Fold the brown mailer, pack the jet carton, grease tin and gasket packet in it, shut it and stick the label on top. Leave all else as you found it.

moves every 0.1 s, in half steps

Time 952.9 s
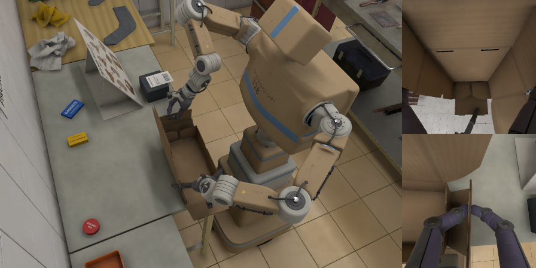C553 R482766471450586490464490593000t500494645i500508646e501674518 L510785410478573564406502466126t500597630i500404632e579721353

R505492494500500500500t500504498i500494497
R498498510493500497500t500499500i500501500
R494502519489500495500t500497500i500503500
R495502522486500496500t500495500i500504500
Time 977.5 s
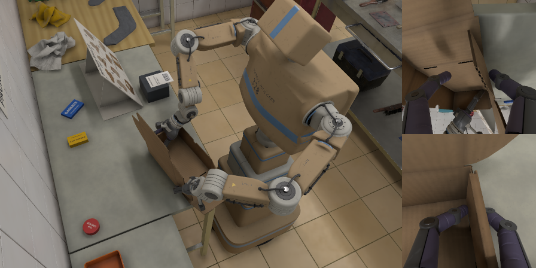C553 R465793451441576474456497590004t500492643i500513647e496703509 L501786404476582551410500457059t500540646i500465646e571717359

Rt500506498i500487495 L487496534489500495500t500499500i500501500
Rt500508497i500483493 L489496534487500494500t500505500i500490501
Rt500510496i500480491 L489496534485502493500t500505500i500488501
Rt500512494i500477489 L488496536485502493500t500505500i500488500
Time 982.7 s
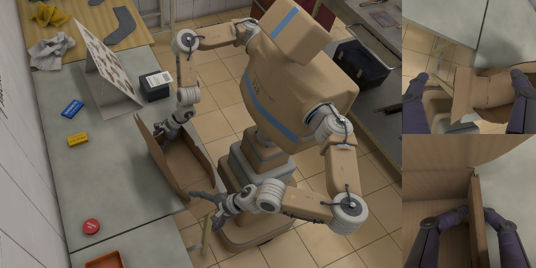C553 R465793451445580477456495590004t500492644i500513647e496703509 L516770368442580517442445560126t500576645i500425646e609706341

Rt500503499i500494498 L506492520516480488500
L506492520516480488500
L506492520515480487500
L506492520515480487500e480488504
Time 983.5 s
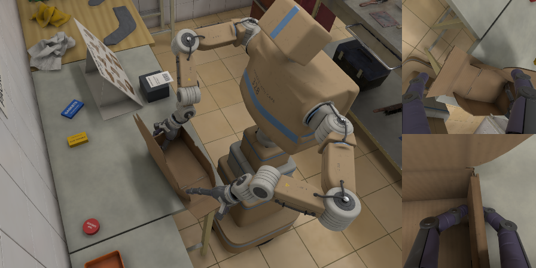C553 R465793451445580477456495590005t500492644i500514647e496703509 L518768376452585521418448525126t500576645i500425646e602702342

L506492520516480488500e485496504
R501498503 L507492519515480487500
L504496520515480487500
L504500520516482488500
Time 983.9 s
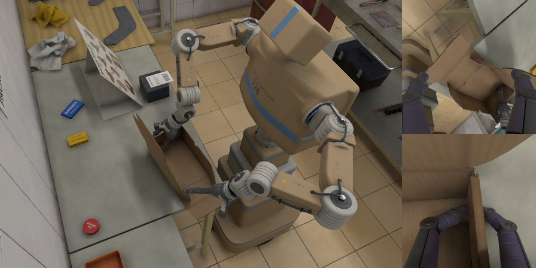C553 R465793451445580477456495590005t500492644i500514647e496703509 L519767379457587523412454508126t500576645i500425646e600702343

L503504517518482488500
L502508516518482488500
L502512516518482488500
L500516515520482489500
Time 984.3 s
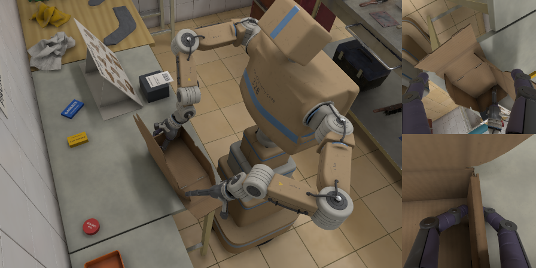C553 R465793451445580477456495590005t500492644i500514647e496703509 L520770383461587531408464487126t500576645i500425646e598704344

L500520515520484489500
L501520513517484490500
L500520515519484491500
Rt500504498i500492497 L500520515520484489500
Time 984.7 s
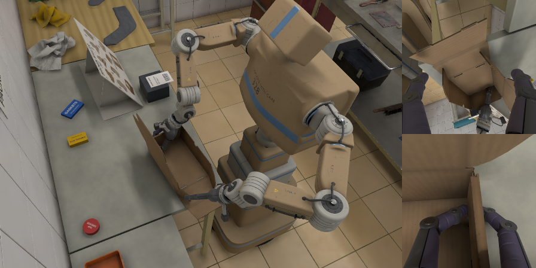C553 R465793451445580477456495590005t500492644i500514647e496703509 L519775386464584540408474471126t500576645i500425646e597708344

Ri500493498 L501520513520482489500
L501520513520482489500
L500520515520484489500
L498520514520484489500
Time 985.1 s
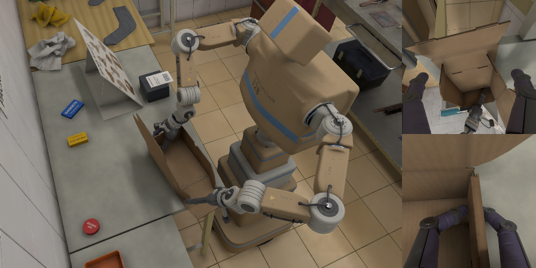C553 R465793451445580477456495590005t500492644i500514647e496703509 L519780389465581548411488456126t500576645i500425646e597712344

L501520513520484489500
L500518515517484490500
L495514522511488494500
L487510529508494497500t500498501i500501501
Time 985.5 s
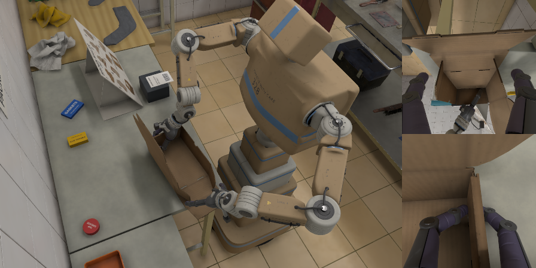C553 R465793451445580477456495590005t500492644i500514647e496703509 L518785393465577553416499446126t500576645i500425646e596717344

L483506534
L483502532500498500500
L488498521
L498498510500500500500
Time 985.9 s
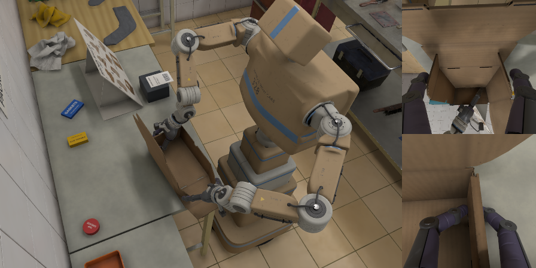C553 R465793451445580477456495590005t500492644i500513647e496703509 L515786398465577554416500446126t500575646i500426647e592718346

hold
hold
Lt500496500i500504500
L501496503t500496501i500506502
Lt500497500i500503500
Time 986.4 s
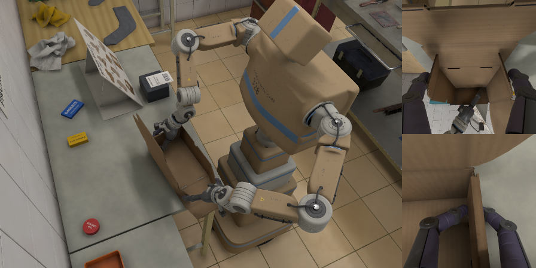C553 R465793451445580477456495590005t500492644i500514647e496703509 L515786398465576554416500446126t500571646i500429647e592719346

Lt500496501i500506502
Lt500491502i500514503
Lt500486503i500522504
hold
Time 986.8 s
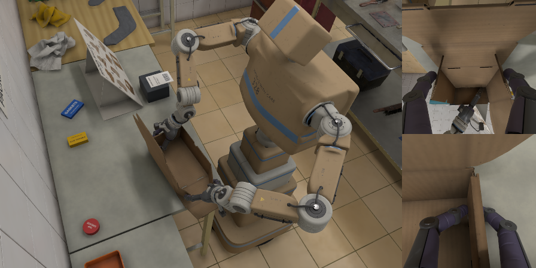C553 R465793451445580477456495590005t500492644i500514647e496703509 L515786398465576554416500446111t500565648i500438650e592719346

Lt500491501i500513501
Lt500494500
L500496504t500495500
Lt500494499i500505498
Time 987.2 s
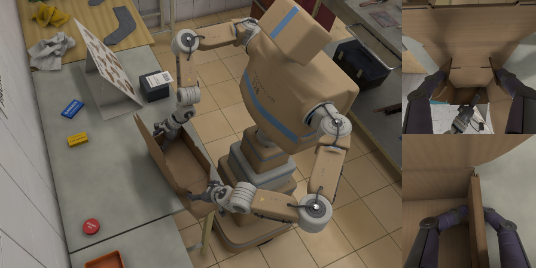C553 R465793451445580477456495590005t500492644i500514647e496703509 L515786398465577554416500446085t500554649i500452651e592719346

Lt500498498i500501497
Li500499498
Lt500502501i500498501
Li500500502
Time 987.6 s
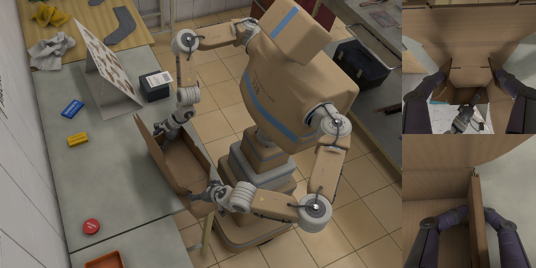C553 R465793451445580477456495590005t500492644i500514647e496703509 L515785398465577554416500446084t500552648i500452649e592719346

hold
hold
L500498504
Lt500499500
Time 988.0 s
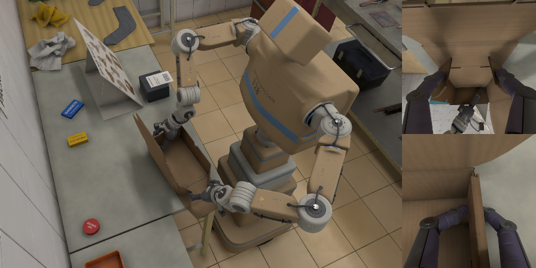C553 R465793451445580477456495590005t500492644i500514647e496703509 L515786398465576554416500446085t500553649i500452651e592719346

hold
L501496503
Lt500499500i500502501
Lt500497500i500504500
L497498501500502500500i500505500
L493498497500504500500t500498497i500488497
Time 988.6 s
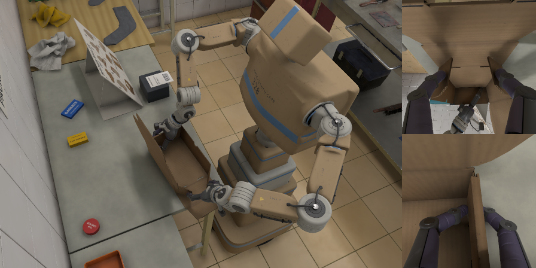C553 R465793451445580477456495590005t500492644i500514647e496703509 L514785398465576554416500446083t500552649i500453651e591719346

L487496494500506500500t500494497i500494498
L484496493500508500500t500491498i500505499
L481498489498508499500t500489499i500514500
L479498488498510499500t500490499i500516499
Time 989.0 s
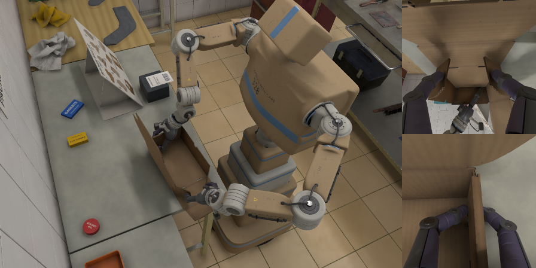C553 R465793451445580477456495590005t500492644i500514647e496703509 L511786395469577556413500451075t500543646i500452649e586717348

L479496488499510502500t500492499i500509499
L482496492499508502500t500491499i500507498
L487496494500506500500t500490499i500505498
L492496499500504500500
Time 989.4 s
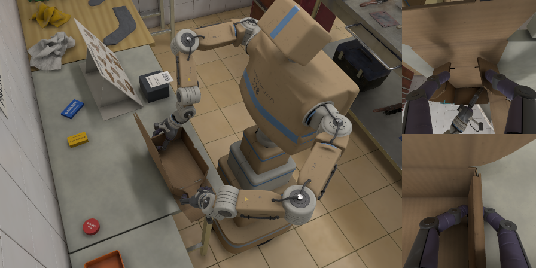C553 R465793451445580477456495590005t500492644i500514647e496703509 L507786393472576558410500457056t500534645i500461648e581716352

L497496501t500496500i500501499
Lt500518501i500491500
Lt500524501i500483500
L501498503t500521500
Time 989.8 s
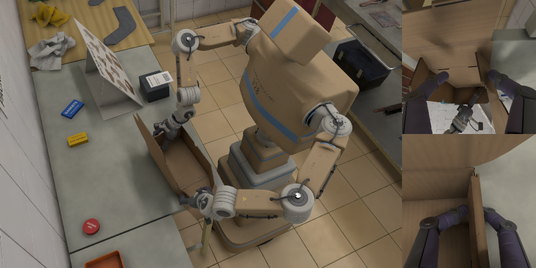C553 R465793451445580477456495590005t500492644i500514647e496703509 L506785393473576559409500458072t500544646i500456647e580716352

hold
Lt500503500
hold
Rt500502499i500496498 L504496502
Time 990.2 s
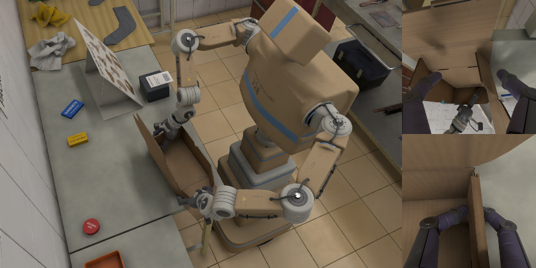C553 R465793451445580477456495590005t500492644i500514647e496703509 L506786393473576558409500458090t500553646i500447647e580716352

R501496503t500501500i500499500 L505496498
Rt500498500i500502500 L510494493500498500500
Rt500496500i500504500 L512494488500496500500
Rt500490500i500509499 L515494485498494499500
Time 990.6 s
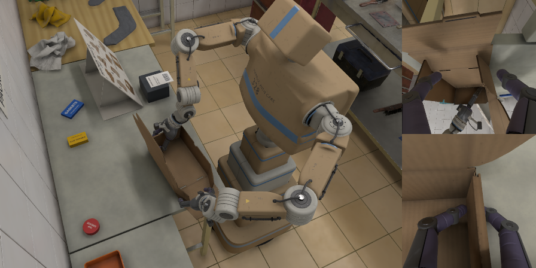C553 R465793451445580477456495590012t500488644i500517647e496702509 L508785390472576558410500456090t500553646i500447647e582716351

Rt500486501i500510499 L515494485498494499500
Rt500485501i500509499 L517494486499494502500t500509500i500491500
Rt500488501i500503500 L521496492500492500500t500521500i500479500
R503498503t500492501i500499500 L526496501500492500500i500479499
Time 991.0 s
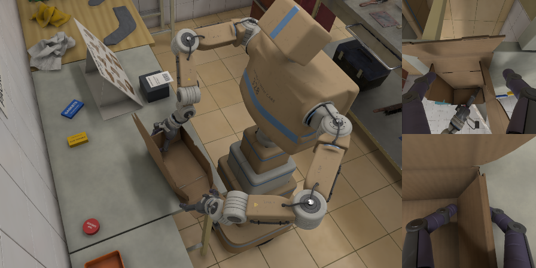C553 R465793451445580477456495590037t500472645i500526647e496702509 L512785387468577556413500451120t500569647i500433647e587716348

Rt500496501 L525498509500494500500
L522498514500496500500t500506499
Rt500500501 L521498516500496500500
Rt500501501 L518498519t500501499
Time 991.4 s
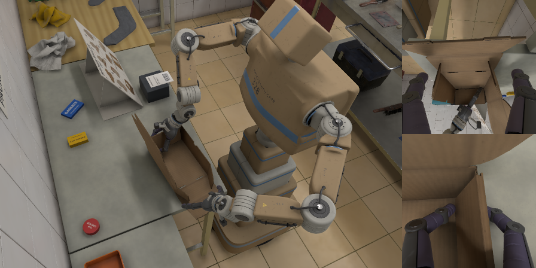C553 R465793451445580477456495590037t500470646i500524646e496702509 L516785389467577555415500448126t500577645i500424646e593717345

Rt500502501 L510498522500498500500e503498499
R500498504499498502500t500503501 L504498521500498500500
R499498506498496504500t500503500 L501498513
R498496505498494505500t500504500
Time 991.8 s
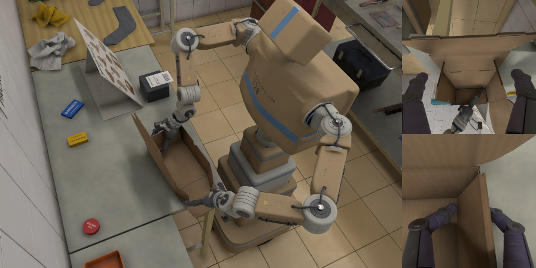C553 R465793451444579475455496589034t500473647i500524646e496702510 L517785393466577554415500447126t500576645i500424646e594717345

R498494504497490507500
R498494504495490506500t500503500
R499494506495492506500
R499492506496492505500t500506498i500494498
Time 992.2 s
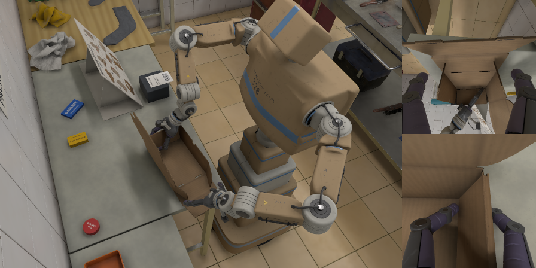C553 R465792451442575469449496586032t500476647i500524647e494702513 L517785393466577554415500447126t500576645i500424646e594717345

R500494504497494503500t500509497i500487496
Rt500506498i500490498 L500498504
Rt500505499i500492498 L498498510
Rt500505499 L493500516
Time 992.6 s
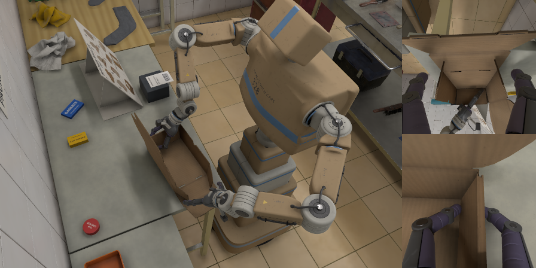C553 R465792451442574467447496585020t500481645i500518645e494701515 L516785394466577554415500447126t500576645i500424646e594717345

Rt500506499i500494499 L488500523
Ri500493498 L487500525
hold
Ri500494499
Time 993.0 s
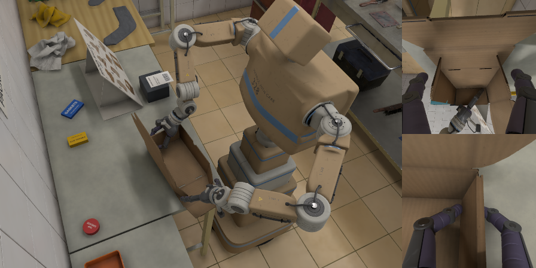C553 R464792451442574467447496585018t500482646i500517645e494702515 L514786397466577554415500447126t500576645i500424646e591718347

Rt500503499i500495499
Rt500502499i500497499
Ri500497499
Rt500503499i500495499
Rt500507498i500490497
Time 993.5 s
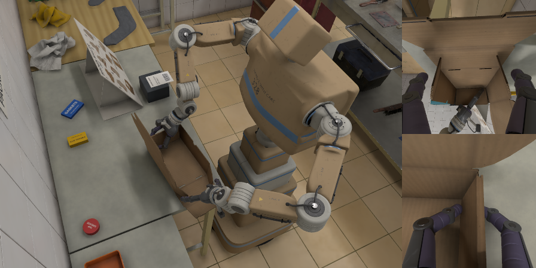C553 R465792451442574467447496585019t500482645i500518646e494701515 L514786397466577554415500447126t500576645i500424646e591718346

R500498504t500510497i500486495
Ri500486495
R498496504t500510497i500486495
R498496504i500486495
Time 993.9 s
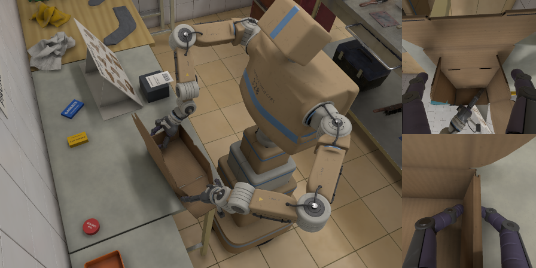C553 R464792452442574467447496585013t500484645i500514645e494701515 L514786397466577554415500447126t500576645i500424646e591718346

Rt500510496e496512509
R500498504t500511496i500485494
R499498506e494512508
R498496504t500508497i500489496e495510506
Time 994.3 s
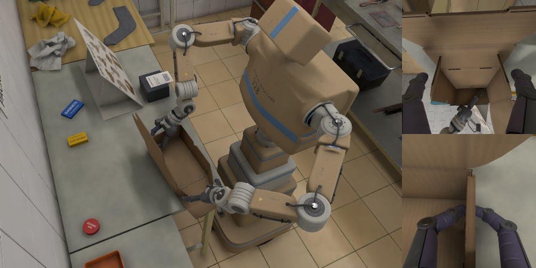C553 R464792452442574467447496585004t500489644i500510644e493703517 L514786397466577554415500447126t500576645i500424646e591718346

R498496504
Rt500507498i500491497
Rt500503499i500496499
hold
Rt500504499i500495499
R500498504t500505499i500494498
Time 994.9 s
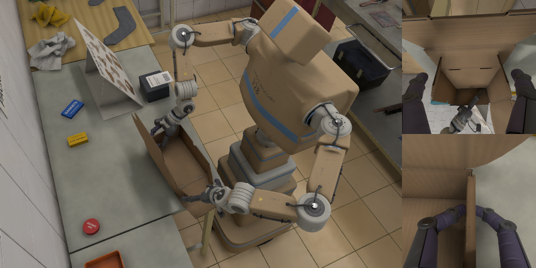C553 R463792452442574467447496585005t500488645i500510645e492704518 L514786397466577554415500447126t500576645i500424646e591718346

hold
hold
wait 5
R503496503498500504500
R503496503499500506500
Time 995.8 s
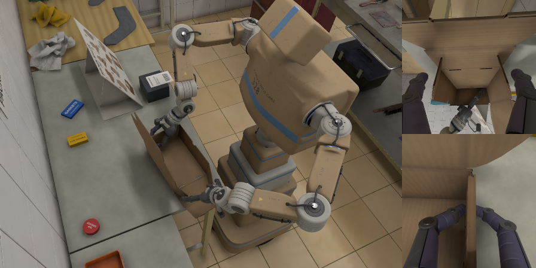C553 R463792452442574467447496585005t500488646i500510645e492704518 L514786397466577554415500447126t500576645i500424646e591718346

R503498503499500506500i500495499
R501500503498500505500t500504499i500496499
R501504503498500505500t500503499
R499506502498500505500
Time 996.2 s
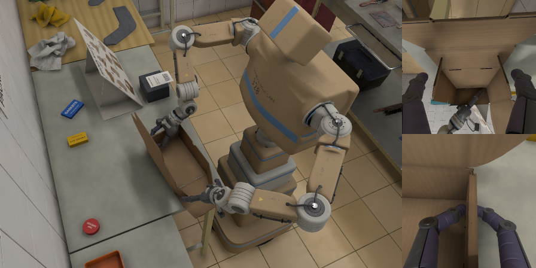C553 R463792452438571466447495585005t500489646i500511646e492705517 L514786397466577554415500447126t500576645i500424646e591718346

R499510502t500504499i500494498
R499512502498500505500t500504498i500493497
R498516504t500505498i500492497
R497520503495500506500t500506497i500491496
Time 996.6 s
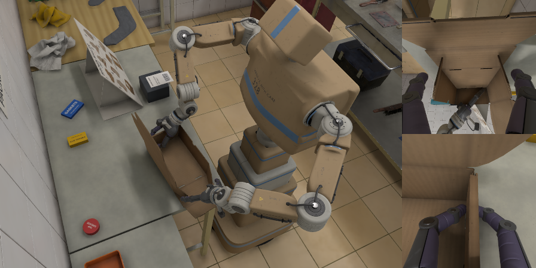C553 R463792452438570466447494585005t500489645i500511646e493705517 L514786397466577554415500447126t500576645i500424646e591718347

R497522503t500507497i500490496
R497524503494500508500t500507497i500489496e498534505
R497526503e496538509
R499498502500500500500e503502499
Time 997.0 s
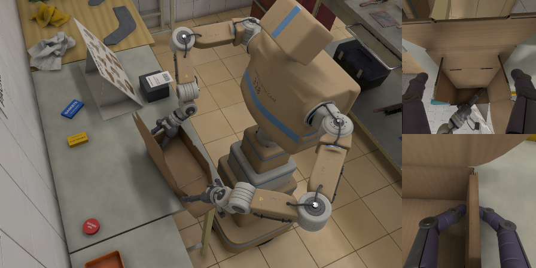C553 R463793452438570466448495585004t500490645i500511646e492708518 L514786397466577554415500447126t500576645i500424646e590718347

Re504496495 L499498502
hold
hold
hold
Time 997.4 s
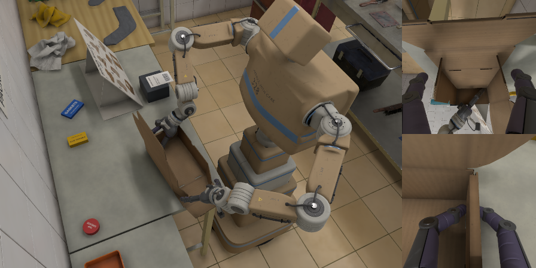C553 R463793452438571467448495585004t500490645i500511646e492707517 L514786397466577554415500447126t500576645i500424646e591718346

R503498503
R501502503t500508497i500487494 L500498504
R500504504t500509496i500486493 L498498505
R500506504i500485493 L498498505500498500500
